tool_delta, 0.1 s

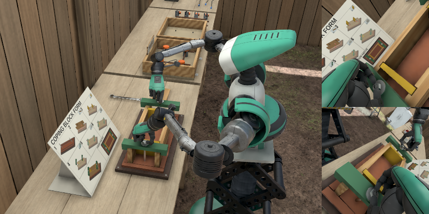R 21 1014 1543, 0 100 1, 4 1 -100, 6, tips 18 31 107, 18 59 109, 7 44 69, -10 40 61, -21 39 55. L -48 1013 1206, 1 100 -2, 87 -2 -50, 5, tips 18 -31 107, 18 -58 108, 7 -44 68, -10 -40 61, -21 -40 55. Base. Camera 1148, 1 56 83, 100 -3 0

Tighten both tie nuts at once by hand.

R500499500500500544494t500505497i501492496m500500497r500500497l500500498 L500497502501501544495t500496497i501508496m500500498r500500498l500500499 B500500500
